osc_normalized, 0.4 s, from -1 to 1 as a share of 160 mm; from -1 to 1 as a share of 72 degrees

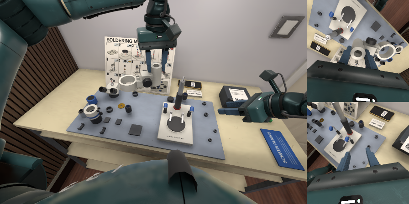R 435 -202 1017, 49 51 -71, 72 -69 0, 47. L 480 68 1129, 1 0 -100, -38 93 0, 40. Base. Head 10 46. Camera 109 14 1342, 68 12 -72, 17 -99 0

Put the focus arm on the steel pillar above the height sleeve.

[0.000, 0.000, 0.000, 0.000, 0.000, 0.000, 0.15, 0.047, -0.122, 0.060, 0.000, 0.003, 0.206, 1.00, 0.000, 0.000, 0.000, 0.000, 0.000]
